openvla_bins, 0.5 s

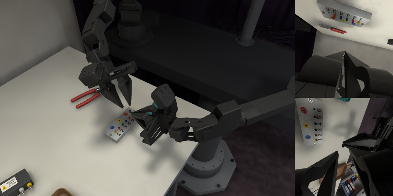R -66 16 660, 39 89 26, 88 -27 -38, 23. L -38 48 671, -81 -15 57, -54 58 -61, 3. Camera 1433, -1 -70 -71

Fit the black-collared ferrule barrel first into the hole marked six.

131 132 131 125 128 128 81 128 128 128 128 128 128 0
